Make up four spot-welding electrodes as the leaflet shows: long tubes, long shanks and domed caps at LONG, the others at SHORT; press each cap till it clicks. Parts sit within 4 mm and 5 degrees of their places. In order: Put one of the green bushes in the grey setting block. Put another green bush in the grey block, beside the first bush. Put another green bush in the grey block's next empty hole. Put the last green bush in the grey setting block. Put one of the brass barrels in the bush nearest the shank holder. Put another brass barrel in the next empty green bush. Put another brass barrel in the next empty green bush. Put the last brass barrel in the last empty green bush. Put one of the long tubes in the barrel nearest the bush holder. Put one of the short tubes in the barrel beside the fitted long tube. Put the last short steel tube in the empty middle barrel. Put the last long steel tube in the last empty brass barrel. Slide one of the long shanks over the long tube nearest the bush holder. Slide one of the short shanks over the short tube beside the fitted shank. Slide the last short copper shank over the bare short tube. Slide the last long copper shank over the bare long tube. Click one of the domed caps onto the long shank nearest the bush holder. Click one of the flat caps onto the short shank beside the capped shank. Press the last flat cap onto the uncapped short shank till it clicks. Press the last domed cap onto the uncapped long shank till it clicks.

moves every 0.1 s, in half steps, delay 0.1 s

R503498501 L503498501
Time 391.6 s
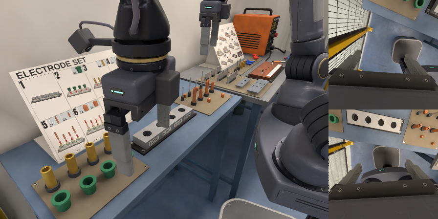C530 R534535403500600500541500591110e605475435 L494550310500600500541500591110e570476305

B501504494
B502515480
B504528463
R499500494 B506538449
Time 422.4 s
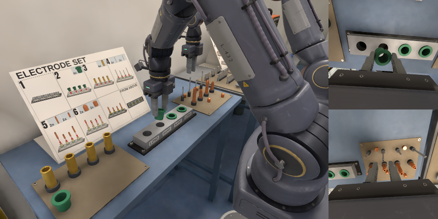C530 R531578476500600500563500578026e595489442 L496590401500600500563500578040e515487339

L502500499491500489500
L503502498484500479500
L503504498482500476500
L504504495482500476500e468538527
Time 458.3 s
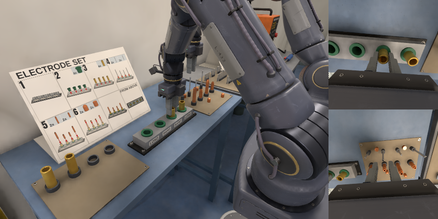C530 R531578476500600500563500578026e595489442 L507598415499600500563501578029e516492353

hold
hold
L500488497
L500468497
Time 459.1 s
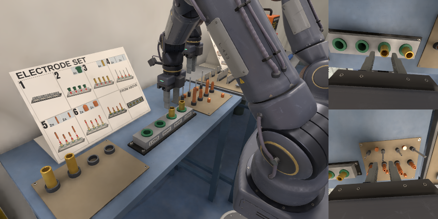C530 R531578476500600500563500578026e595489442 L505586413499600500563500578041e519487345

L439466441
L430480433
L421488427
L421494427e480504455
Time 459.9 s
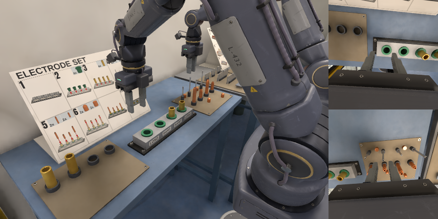C530 R531578476500600500563500578026e595489442 L473579384500600500563500578041e513486325

L421500427
L422498426
L420500423
L422504426
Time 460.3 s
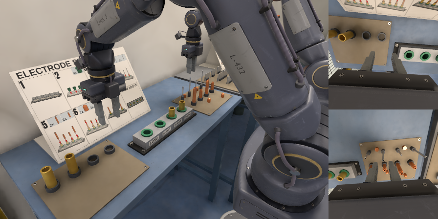C530 R531578476500600500563500578026e595489442 L455579368500600500563500578041e509489320

L423514430
L427524432
L441534444
L466538466
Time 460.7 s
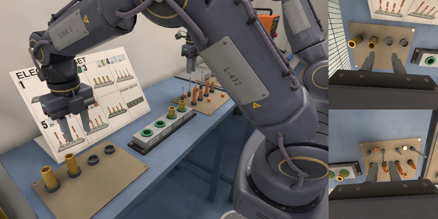C530 R531578476500600500563500578026e595489442 L440582354500600500563500578041e503494318

L487528487
L498510497
hold
hold
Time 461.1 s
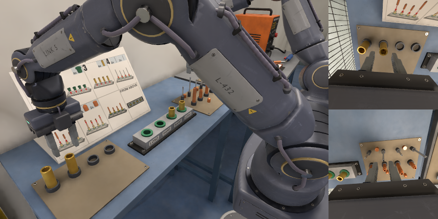C530 R531578476500600500563500578026e595489442 L435588349500600500563500578041e500498317

hold
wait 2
L504498502
L504496502
hold
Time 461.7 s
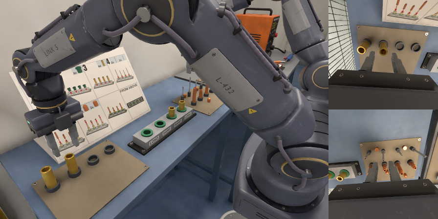C530 R531578476500600500563500578026e595489442 L435588350500600500563500578041e500498317

hold
hold
L502512499
L502524499
L502534499
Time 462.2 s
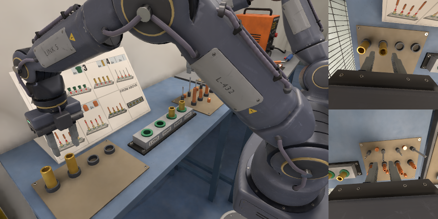C530 R531578476500600500563500578026e595489442 L435589350500600500563500578041e499498318

L502538499
L502534499
L504526499
L504514499
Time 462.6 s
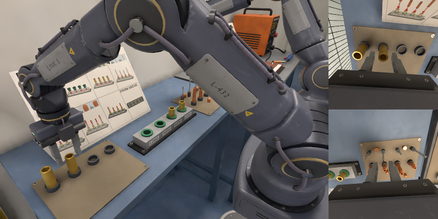C530 R531578476500600500563500578026e595489442 L435597350500600500563500578041e497501318

hold
hold
L500498500500500500469
hold
L503498500
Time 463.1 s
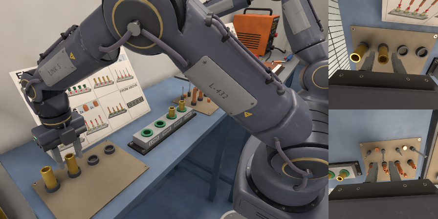C530 R531578476500600500563500578026e595489442 L435599350500600500563500578041e496502319

hold
hold
hold
L502496499
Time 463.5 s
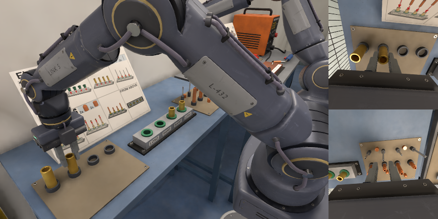C530 R531578476500600500563500578026e595489442 L435599350500600500563500578024e496502319

L502480499
L503460500
L512440509
L523428517
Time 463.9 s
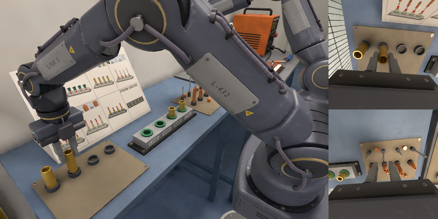C530 R531578476500600500563500578026e595489442 L436592350500600500563500578024e499499318

L539436531
L552452544
L566468555
L574476559e525478506
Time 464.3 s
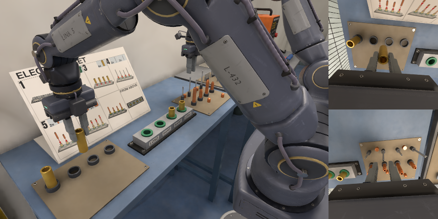C530 R531578476500600500563500578026e595489442 L446581359500600500563500578024e506491319

L580482564
L582488566
L580490567
L580490567
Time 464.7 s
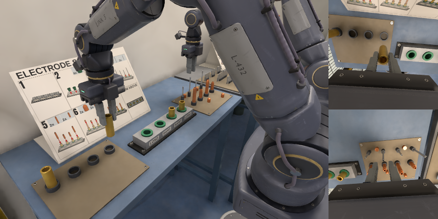C530 R531578476500600500563500578026e595489442 L461579372500600500563500578024e511488320

L579490563
L582492566
L577494564
L582500566
